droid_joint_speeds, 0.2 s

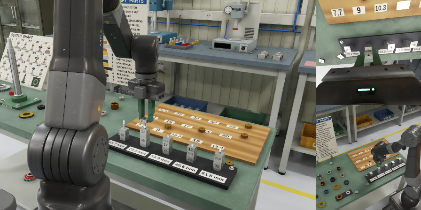R joints -19 24 106 0 50 20, 433 62 107, 0 0 -100, -1 -100 0, 23. Torso joints 381. Base. Camera -254 -365 468, 81 45 -37, 50 -87 2

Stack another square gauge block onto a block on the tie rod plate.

[0.00, 0.06, 0.03, 0.00, -0.09, 0.00, 1.00, 0.000, 0.000, 0.000, 0.00]
